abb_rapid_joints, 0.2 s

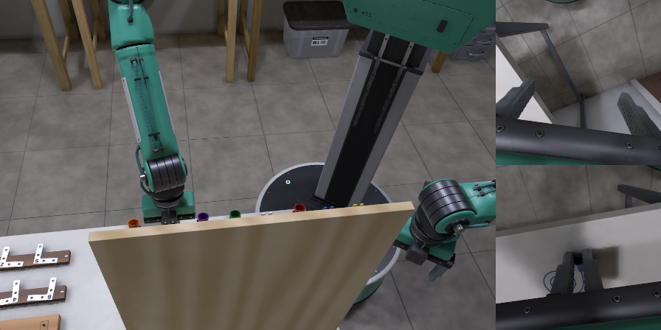R joints 72 40 -123 80 79 -39 14, 576 -309 14, 8 5 -100, -57 82 0, 12. L joints 26 36 -51 110 43 -97 53, 464 187 126, 0 0 -100, 0 100 0, 110. Torso joints 796. Base. Camera 1002 31 923, -59 -23 -77, -44 90 7
T_ROB_R: MoveAbsJ [72.2,40.3,-122.8,79.9,78.6,-39.1,14.2], vmax, fine, tool0;
T_ROB_R: g_MoveTo 12.4;
T_ROB_L: MoveAbsJ [26.0,36.2,-50.8,110.3,42.8,-97.2,52.9], vmax, fine, tool0;
T_ROB_L: g_MoveTo 110.0;
Set_torso [796.3];
Set_base [0.0,0.0,0.0];

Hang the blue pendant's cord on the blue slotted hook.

T_ROB_R: MoveAbsJ [73.0,41.0,-123.0,81.4,77.3,-39.1,14.3], vmax, fine, tool0;
T_ROB_R: g_MoveTo 8.8;
